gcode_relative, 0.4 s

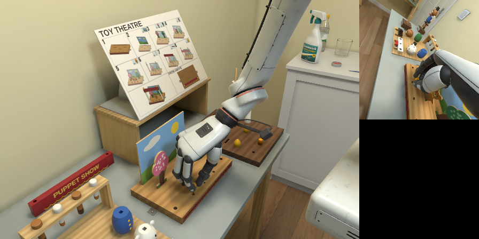R 480 187 51, 10 6 -99, 33 94 9, 4, tips 21 53 176, 33 79 177, 9 78 178, -15 61 79, -31 59 72. Base. Camera 73 630 610, 62 -60 -50, -70 -71 -2

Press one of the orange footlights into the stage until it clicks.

G91 G1 X1.2 Y-2.2 Z-1.5 A0.0 B0.0 C0.0 S0.0
